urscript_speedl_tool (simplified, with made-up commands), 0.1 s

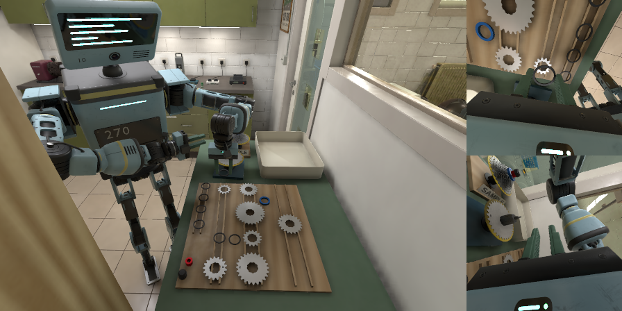R -127 462 820, 83 0 56, 0 -100 0, 19. L -32 543 705, 0 100 -1, -100 0 2, 41. Base. Camera 688, 1 55 83, 100 -1 0

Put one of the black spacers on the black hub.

right: speedl(in_tool([0.000, 0.000, 0.000, 0.00, 0.00, 0.00]), a=5)
right: rq_move(211)
left: speedl(in_tool([-0.239, -0.023, -0.116, 0.00, 0.00, 0.00]), a=5)
left: rq_move(177)
set_base([0.000, 0.000, 0.00])
